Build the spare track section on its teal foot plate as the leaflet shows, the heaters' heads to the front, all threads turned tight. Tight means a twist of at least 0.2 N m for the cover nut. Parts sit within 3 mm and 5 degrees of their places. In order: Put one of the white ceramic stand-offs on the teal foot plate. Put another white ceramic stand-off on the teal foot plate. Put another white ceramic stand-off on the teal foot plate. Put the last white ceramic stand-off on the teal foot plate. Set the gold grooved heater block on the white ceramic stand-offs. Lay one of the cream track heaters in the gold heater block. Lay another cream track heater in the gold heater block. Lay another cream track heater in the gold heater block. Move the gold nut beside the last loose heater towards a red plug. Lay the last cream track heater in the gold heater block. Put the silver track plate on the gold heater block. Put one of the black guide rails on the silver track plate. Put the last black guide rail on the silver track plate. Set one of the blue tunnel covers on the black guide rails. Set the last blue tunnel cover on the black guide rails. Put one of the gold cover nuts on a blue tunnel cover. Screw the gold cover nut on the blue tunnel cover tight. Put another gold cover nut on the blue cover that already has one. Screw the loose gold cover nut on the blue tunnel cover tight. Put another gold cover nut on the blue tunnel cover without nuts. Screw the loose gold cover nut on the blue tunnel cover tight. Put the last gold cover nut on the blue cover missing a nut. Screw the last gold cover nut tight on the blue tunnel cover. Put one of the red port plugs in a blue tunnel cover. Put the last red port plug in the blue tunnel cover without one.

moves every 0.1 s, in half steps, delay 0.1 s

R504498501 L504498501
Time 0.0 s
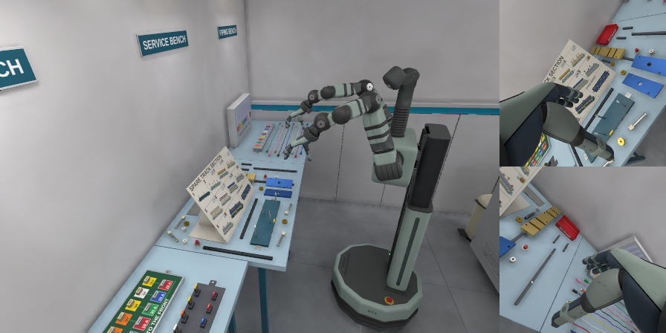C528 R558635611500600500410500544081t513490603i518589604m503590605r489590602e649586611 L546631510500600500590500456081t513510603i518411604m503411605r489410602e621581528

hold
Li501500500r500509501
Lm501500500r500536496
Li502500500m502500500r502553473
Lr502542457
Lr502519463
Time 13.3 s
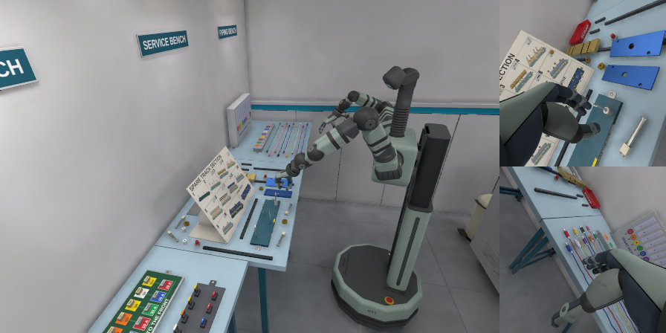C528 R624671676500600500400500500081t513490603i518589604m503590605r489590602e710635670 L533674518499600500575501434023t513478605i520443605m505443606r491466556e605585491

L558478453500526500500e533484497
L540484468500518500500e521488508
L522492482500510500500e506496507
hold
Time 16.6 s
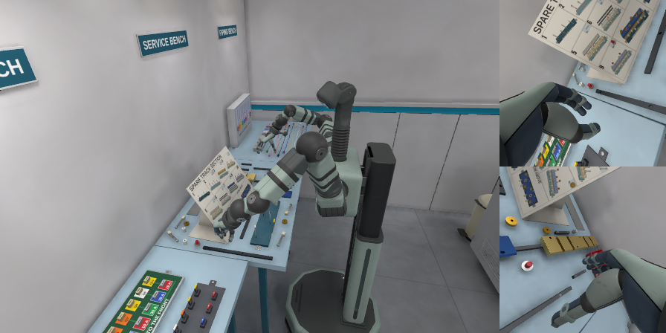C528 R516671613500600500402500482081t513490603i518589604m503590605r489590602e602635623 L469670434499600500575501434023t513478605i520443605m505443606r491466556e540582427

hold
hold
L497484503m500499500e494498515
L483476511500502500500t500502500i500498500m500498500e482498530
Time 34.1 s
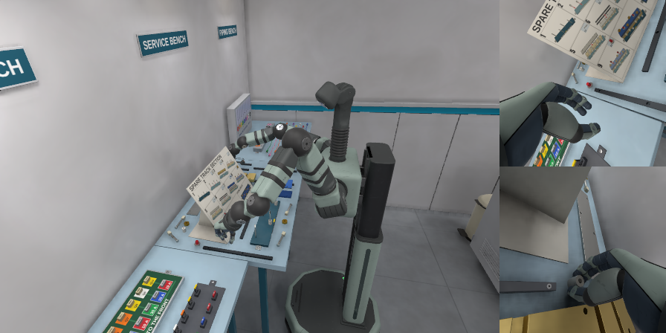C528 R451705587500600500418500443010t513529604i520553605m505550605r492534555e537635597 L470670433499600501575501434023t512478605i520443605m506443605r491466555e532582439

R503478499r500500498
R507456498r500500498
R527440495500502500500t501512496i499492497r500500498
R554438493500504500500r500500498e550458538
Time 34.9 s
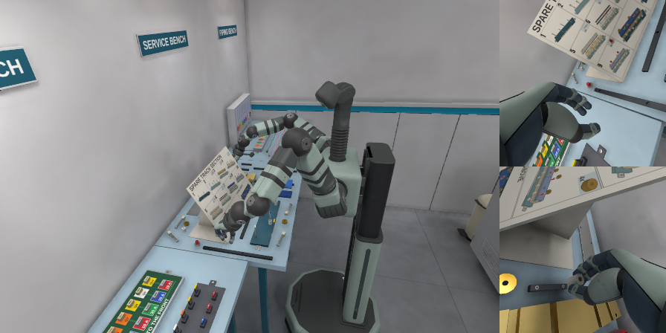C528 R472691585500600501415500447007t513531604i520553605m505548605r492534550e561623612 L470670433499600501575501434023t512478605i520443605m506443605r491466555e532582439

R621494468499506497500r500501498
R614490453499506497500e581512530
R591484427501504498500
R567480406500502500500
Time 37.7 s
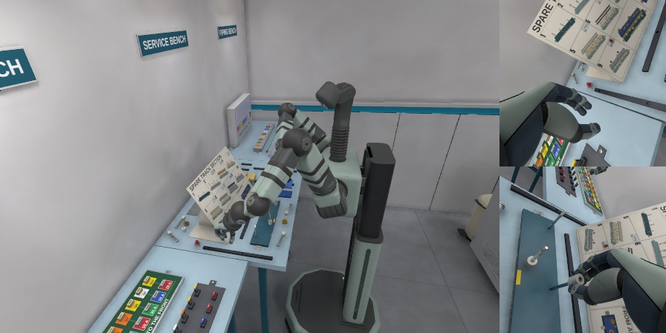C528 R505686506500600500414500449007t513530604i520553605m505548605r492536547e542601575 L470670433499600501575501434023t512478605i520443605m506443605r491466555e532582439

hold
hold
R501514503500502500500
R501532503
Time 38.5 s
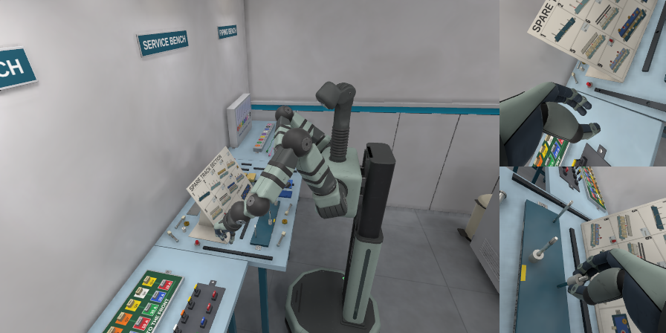C528 R505694506500600500413500450008t514530604i520553605m506548605r492536547e538605573 L470670433499600501575501434023t512478605i520443605m506443605r491466555e532582439

R502536501e478530496
R502528501e482526497
R502514501e491516496
Re498506499
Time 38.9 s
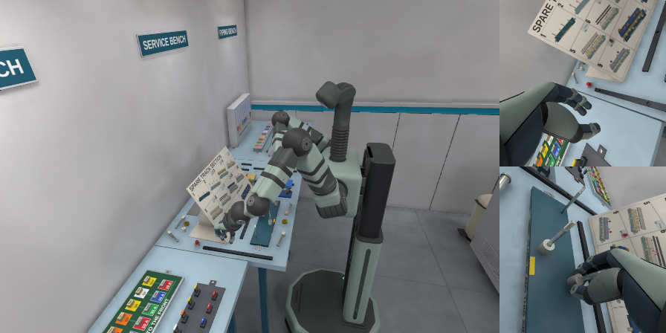C528 R504702506500600500413500450008t514530604i520553605m506548604r492536547e533611572 L470670433499600501575501434023t512478605i520443605m506443605r491466555e532582439

R504500501t501510497m500499500
Rt501511496i498493497
Rt501509497i499494498
Rt500503500i500498500m500499500
Rt500499500i501500500m500500499
Rt500499500m500501500
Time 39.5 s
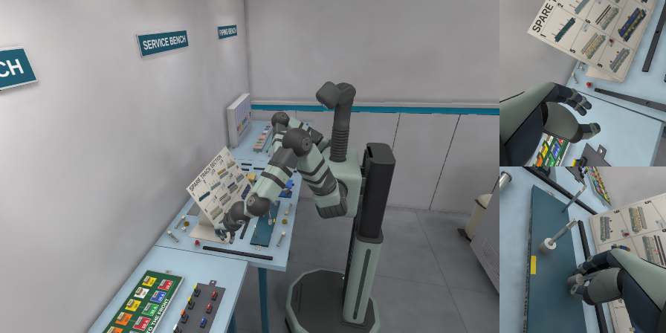C528 R505702507500600500413500450008t513530604i520553605m506548605r492536547e533611572 L470670433499600501575501434023t512478605i520443605m506443605r491466555e532582439

Rt500499500i500501500
Rt500499500m500502500
Rt500497500i499504500m500504500
Rt500493500i499506500m500507500r500499502
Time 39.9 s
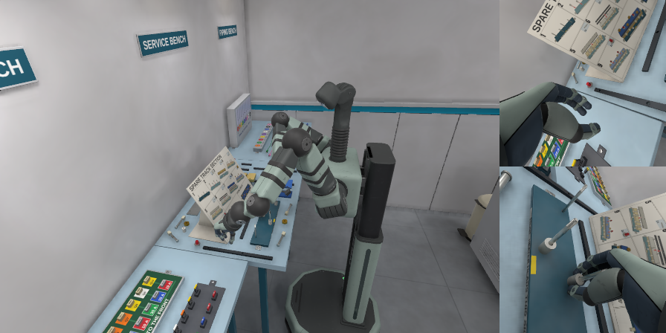C528 R505702506500600500413500450013t513527605i521555605m506550604r492536547e533611572 L470670433499600501575501434023t512478605i520443605m506443605r491466555e532582439

Rt500493500i499504500m500506501r500498505
Rt500494500r500498506
R502496501i500499500r500499505
R502478501t499500500i500498500r500500504
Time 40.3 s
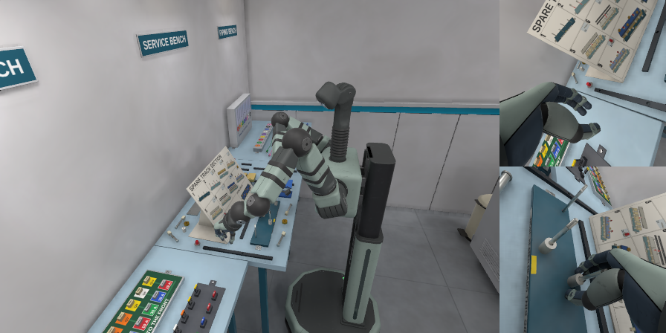C528 R505702507500600500413500450024t513521605i520559605m506556605r492534552e533611572 L470670433499600501575501434023t512478605i520443605m506443605r491466555e532582439

R501454503i500498500
R502434501t500502500
R504422501i500499500
R504430501t500501500
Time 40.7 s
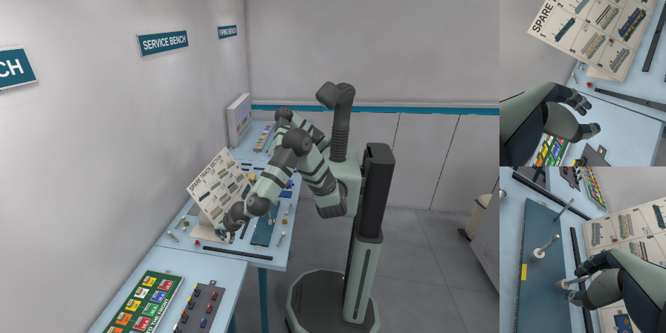C528 R505689506500600500413500450022t513522605i520557605m506556605r492534555e540602574 L470670433499600501575501434023t512478605i520443605m506443605r491466555e532582439

R502446501e524478511
R501470503
R501490503
R502498501
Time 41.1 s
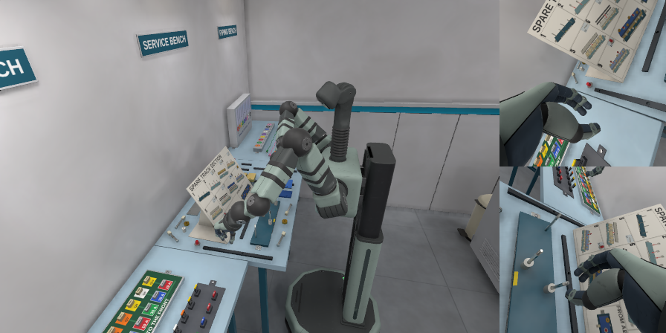C528 R505682507500600500413500450022t513522605i520557605m506556605r492534555e544599576 L470670433499600501575501434023t512478605i520443605m506443605r491466555e532582439

hold
R503498503
R504488517500502500500
R507480537500504500500
R512480571500506500500
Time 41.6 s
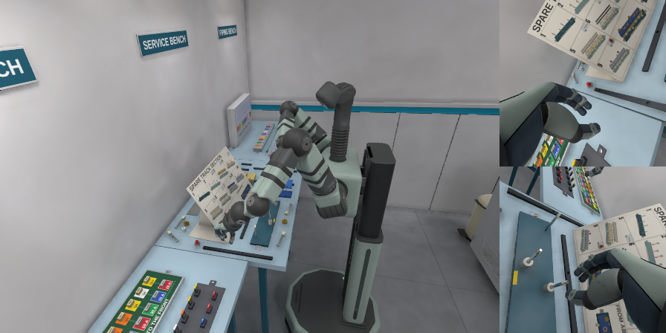C528 R505681508500600500413500451022t513522605i520557605m506556605r492534555e545599577 L470670433499600501575501434023t512478605i520443605m506443605r491466555e532582439

R516486600500510500500
R517490620500512500500e569526601
R519490627500510500500e581538603
R518490629500510500500e592546596
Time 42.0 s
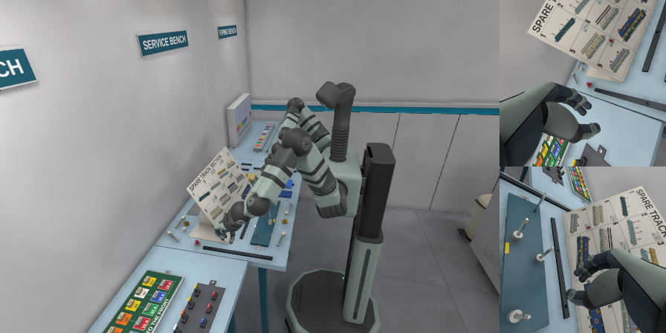C528 R508678531500600500409500457022t513522605i520557605m506556605r492534555e562603600 L470670433499600501575501434023t512478605i520443605m506443605r491466555e532582439

R519488627500512500500e598554586
R520488629502512501500e599562571
R520488629502512501500e596566557
R519488627501512498500e586570545
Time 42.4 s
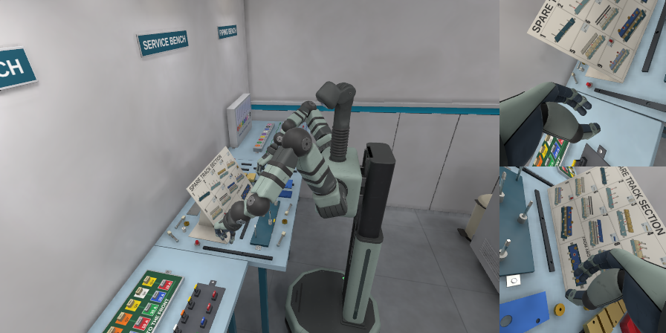C528 R511675559500600499406499465022t513522605i520557605m506556605r492534555e584616617 L470670433499600501575501434023t512478605i520443605m506443605r491466555e532582439

R519490627501512498500
R519490627500512500500
R519488625502512501500
R517488620503512499500
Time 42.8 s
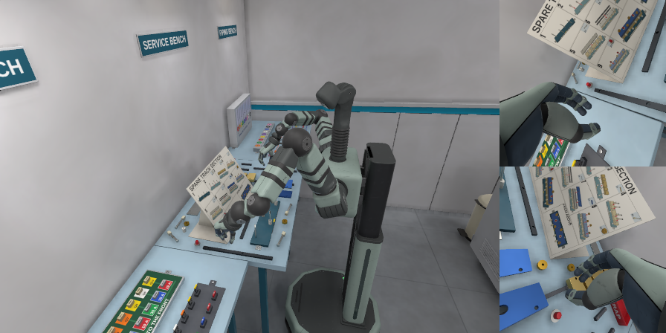C528 R514673583500600499404499472022t513522605i520557605m506556605r492534555e597629622 L470670434499600501575501434023t512478605i520443605m506443605r491466555e532583439

R517488609503510499500
R513492586502508501500
R509494561500506500500
R505494532
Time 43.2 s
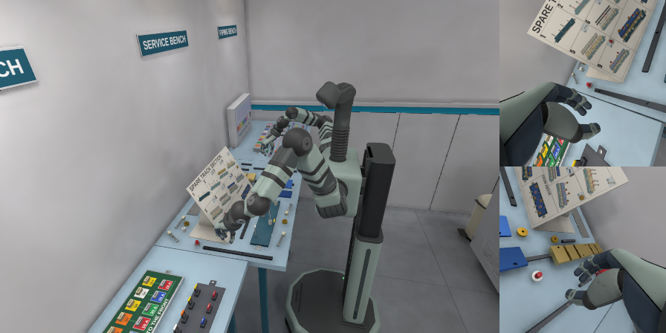C528 R518672609499600499402499480022t513522605i520557605m506556605r492534555e604637623 L470670434499600501575501434023t512478605i520443605m506443605r491466555e532583439

hold
hold
hold
hold
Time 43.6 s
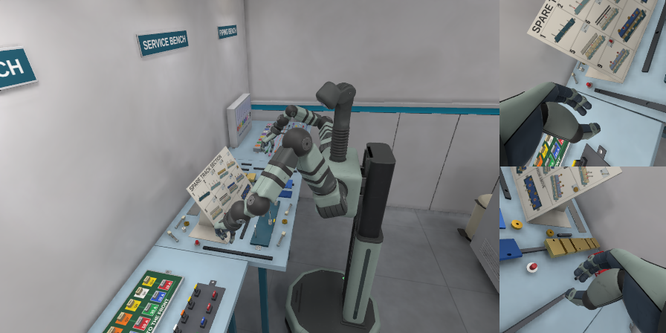C528 R518671611500600499402500481022t513522605i520557605m506556605r492534555e603637623 L470670434499600501575501434023t512478605i520443605m506443605r491466555e532583439

hold
hold
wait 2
B504502500
B515509500
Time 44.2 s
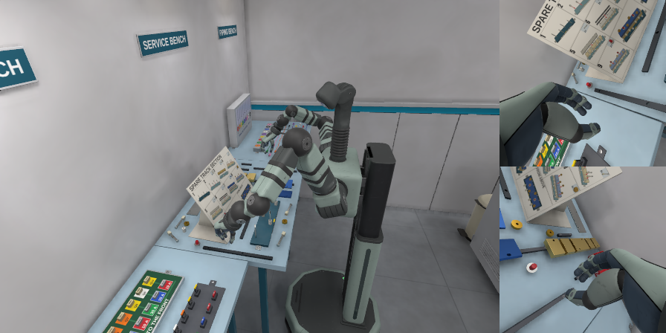C528 R518671611500600499402499481022t513522605i520557605m506556605r492534555e603637623 L470670434499600500575501434023t512478605i520443605m506443605r491466555e532583439

B527516500
R489502494 B535521500
B535521500
B526516500
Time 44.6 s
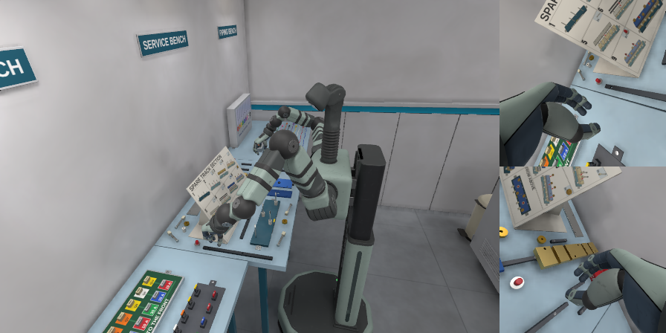C528 R501671606500600499402500481022t513522605i520557605m506556605r492534555e588637619 L453671429500600501575501434023t512478605i520443605m506443605r491466555e516583435

B512507500
hold
hold
hold
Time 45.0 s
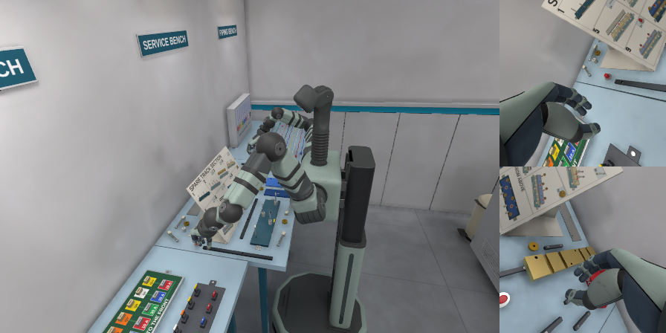C528 R499671605500600499402499481022t513522605i520557605m506556605r492534555e584638618 L451670428499600501575501434023t512478605i520443605m506443605r491466555e514582434

hold
hold
hold
hold
